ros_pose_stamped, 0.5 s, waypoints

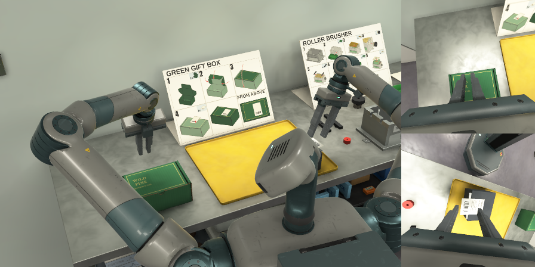R 652 -368 969, -9 37 -93, -22 90 38, 58. L 671 250 1030, 34 4 -94, 11 -99 0, 16. Base. Camera -633 371 1947, 81 -20 -56, -26 -96 -5
right_pose: {position: {x: 0.6523, y: -0.3676, z: 0.9690}, orientation: {x: 0.117, y: -0.974, z: -0.192, w: 0.023}}
right_gripper: {position: 0.0578}
left_pose: {position: {x: 0.6706, y: 0.2498, z: 1.0303}, orientation: {x: -0.983, y: -0.057, z: -0.174, w: 0.010}}
left_gripper: {position: 0.0163}
base: {forward: 0.0000, left: 0.0000, turn_left: 0.000}

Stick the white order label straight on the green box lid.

right_pose: {position: {x: 0.6479, y: -0.3498, z: 0.9359}, orientation: {x: 0.121, y: -0.974, z: -0.192, w: 0.024}}
left_pose: {position: {x: 0.6705, y: 0.2505, z: 1.0307}, orientation: {x: -0.983, y: -0.057, z: -0.174, w: 0.010}}
base: {forward: 0.0001, left: -0.0002, turn_left: 0.000}
